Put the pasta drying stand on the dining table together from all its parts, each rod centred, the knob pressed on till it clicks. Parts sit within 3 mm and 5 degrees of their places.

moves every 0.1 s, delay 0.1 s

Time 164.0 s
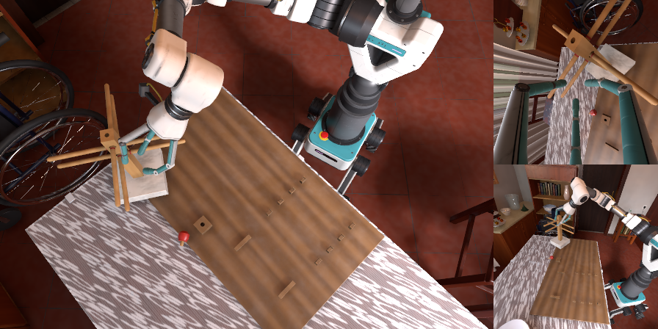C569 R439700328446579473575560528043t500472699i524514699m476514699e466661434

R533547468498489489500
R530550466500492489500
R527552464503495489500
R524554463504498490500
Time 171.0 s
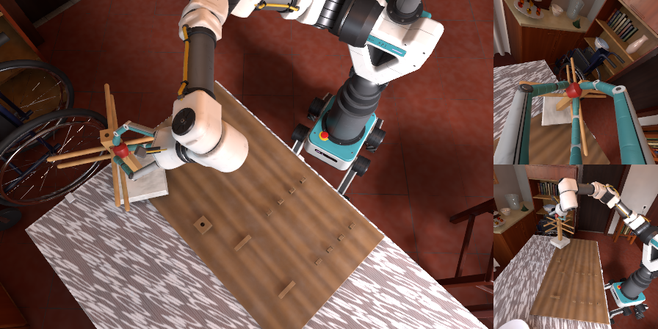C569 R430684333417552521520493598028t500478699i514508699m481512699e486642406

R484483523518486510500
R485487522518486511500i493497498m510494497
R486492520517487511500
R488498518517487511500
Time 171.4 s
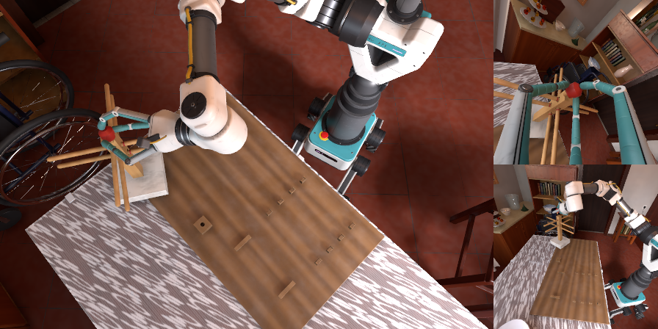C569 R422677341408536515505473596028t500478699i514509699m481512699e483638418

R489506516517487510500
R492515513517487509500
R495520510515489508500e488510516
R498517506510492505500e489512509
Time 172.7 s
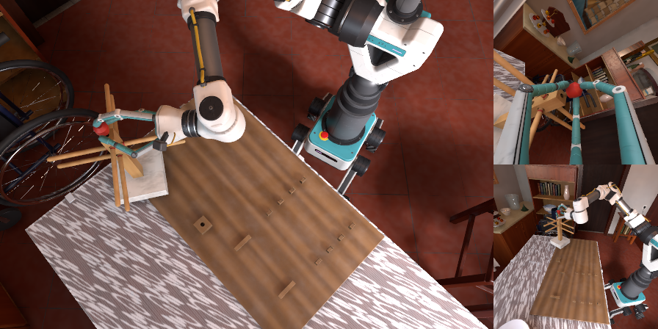C569 R418685345402519505495452587028t500478699i514509699m481512699e479641426

R502506501
hold
hold
hold
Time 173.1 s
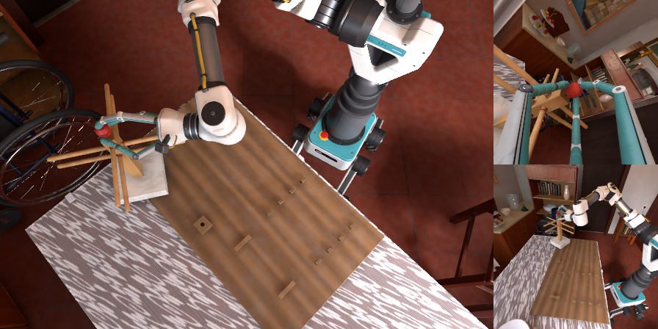C569 R418686345402518505495452587028t500478699i514509699m481512699e478641425

hold
R501502500t501511497i488494496m515490495
R501505500t501514496i486493495m517488494
R502507500t501514496i485492495
R502506501t501513496m518488493
R502505501t501513496
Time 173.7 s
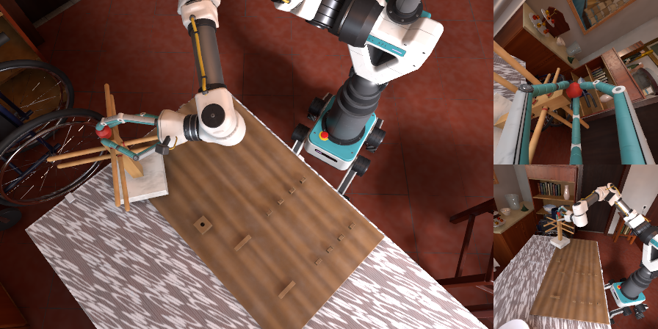C569 R418689345402518505495451587027t500479699i514509699m481512699e478642424

R502505501
hold
hold
R501500500t501512497i485492495m516486494
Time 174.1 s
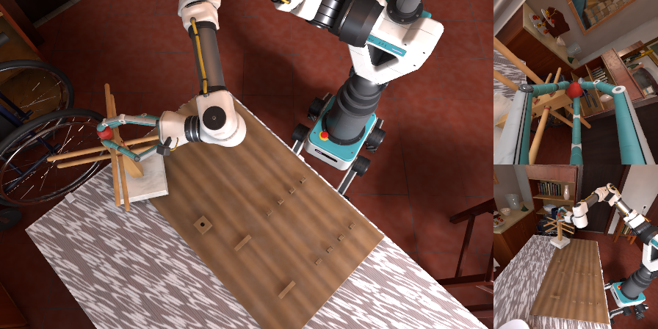C569 R418689345402518505495452588027t500480698i515509699m483513699e478643424

R501498500
R501495500
R501494501t501512497i483491494
R501494501
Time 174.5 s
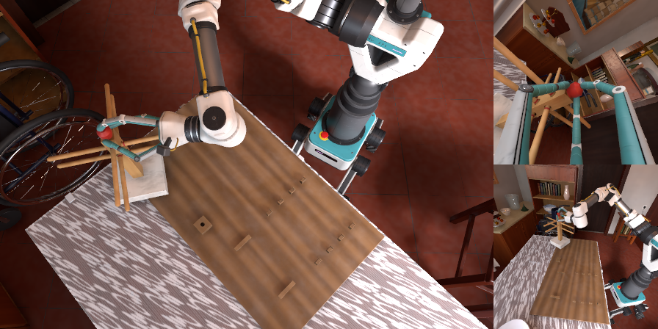C569 R418689345402518505495451587027t500479698i514509699m482512699e478642424

hold
Rt501513496i485493494m518488493
hold
hold
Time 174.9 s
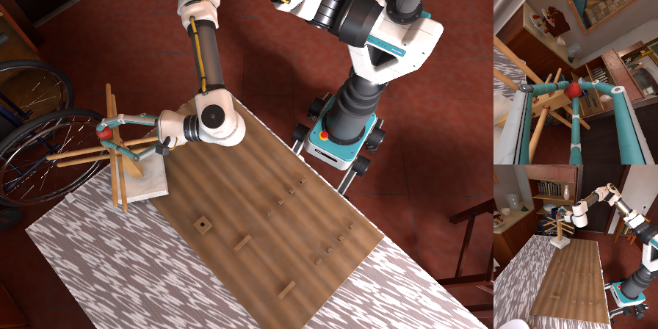C569 R418688345402518505495451587027t500478699i513508699m481511699e478642425

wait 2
R502499500
hold
R502500500
hold
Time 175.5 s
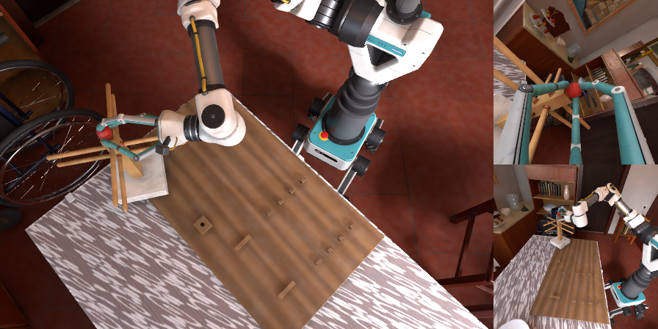C569 R418689345402518505495451587027t500478699i513508699m481511699e478642424

hold
Rt501510497i489495496m513492495
Rt500503499i496498499m505497499
Rt500499500i501500500m499500500
Rt500499500i501501500m499500500
Rt500498500i501501500m498501500
Rt500498500i502501500
Rt500495500i506503500m496502500
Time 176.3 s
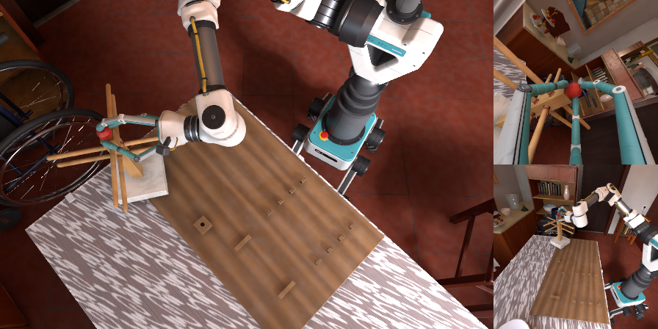C569 R418689345402518505495452587032t500476699i515509699m479513700e478642424

Ri509505500m497501500
Rt500498500i507504500m498501500
Ri504502500
hold
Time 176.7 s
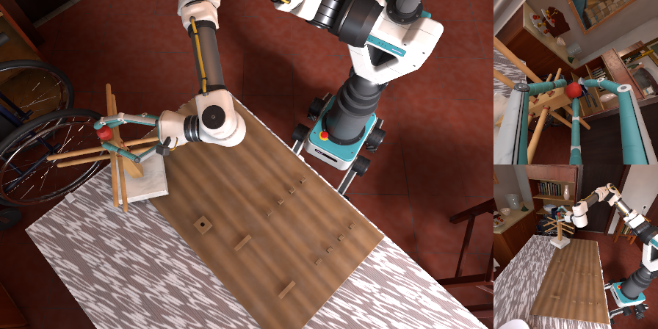C569 R418689345402518505495452587043t500472699i524514699m476514700e478642424

hold
R514496500
R526493500t500497501i503502500m497502500
R539489500t500491501i508504500m492505500
R546486501t500486500i513507500m488507500
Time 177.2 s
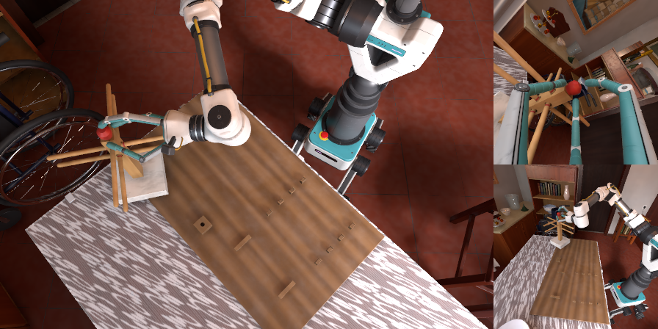C569 R424687345402518504495452587050t500468700i527516700m473516700e479641423

R551483503t500484500i515508500m485508500
R555480505500500500500t500486500i513508500m487507500
R557478507t500491500m491505500
R557477508
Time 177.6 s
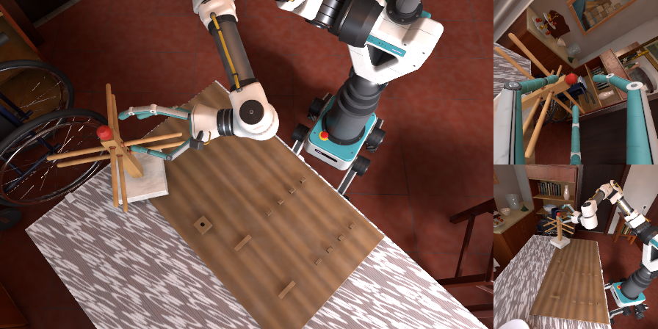C569 R441682346402518504495452587087t500450700i543525700m457525700e484635422

R552479508e518482493
R544482507i501500500e520481493
R530488505e516485495
hold
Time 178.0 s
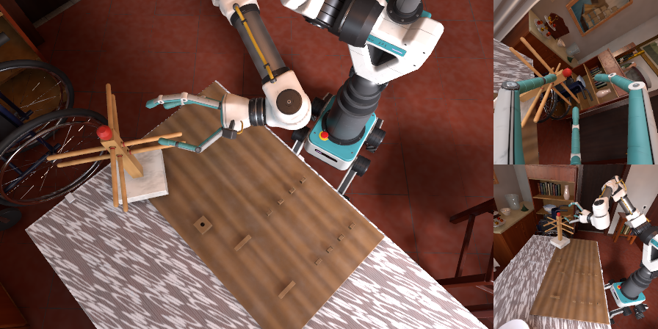C569 R455676349402518504495452587090t500449700i544525699m456526700e490629420

hold
R502498500
hold
hold
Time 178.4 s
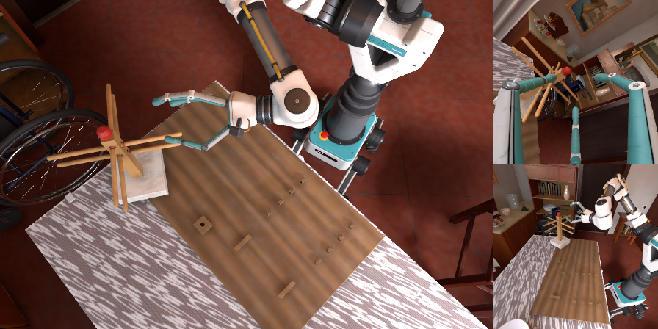C569 R457676349402518504495452587090t500449700i544525699m456526700e491628420

hold
hold
hold
hold
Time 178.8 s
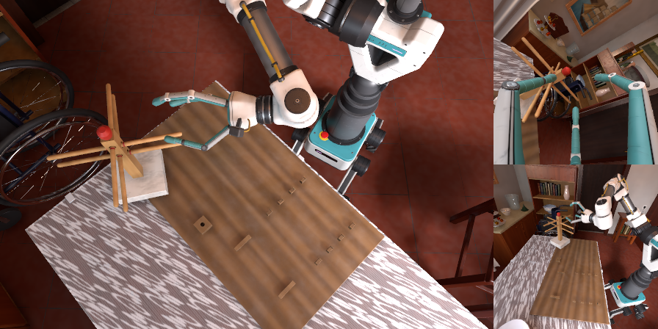C569 R457676349402518504495452587090t500449700i544525699m456526700e491628420

hold
hold
hold
hold
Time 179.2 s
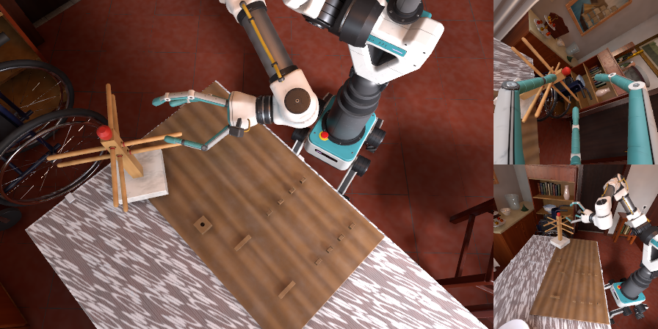C569 R456676349402518504495452587090t500449700i544525699m456526700e491628420

done
